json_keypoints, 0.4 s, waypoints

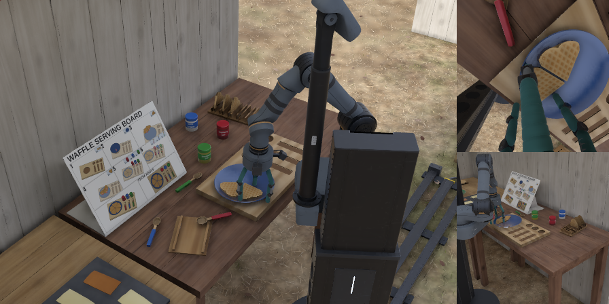R 117 333 47, 3 4 -100, 49 87 5, 94. Base. Camera -1511 322 1468, 79 5 -61, 7 -100 0
{"arm": {"points": [113.7, 328.5, 166.7, 89.2, 283.8, 43.9, 145.5, 383.0, 49.8]}, "base": [0.0, 0.0, 0.000]}

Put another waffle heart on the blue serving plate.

{"arm": {"points": [130.1, 332.3, 191.9, 95.5, 285.3, 69.5, 166.6, 389.3, 74.4]}}
